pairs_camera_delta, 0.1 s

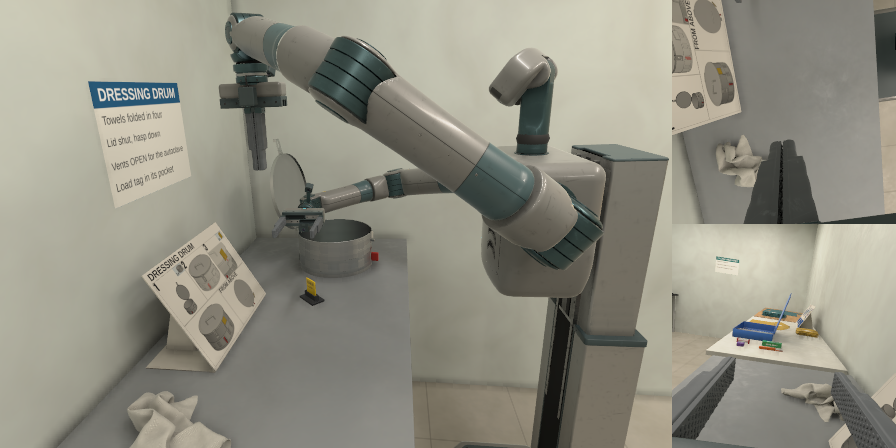R -122 26 1200, -14 34 -93, -99 0 15, 100. L -164 -129 898, 4 95 31, 99 1 -14, 1. Base. Camera 667, -4 -95 -31

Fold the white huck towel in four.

R: position x=+0 y=+0 z=+0 | L: position x=-7 y=+22 z=+2 rotation rx=-0.3 ry=-4.3 rz=-1.4 grip=+26 | base forward=+0 left=+0 turn_left=+0.0
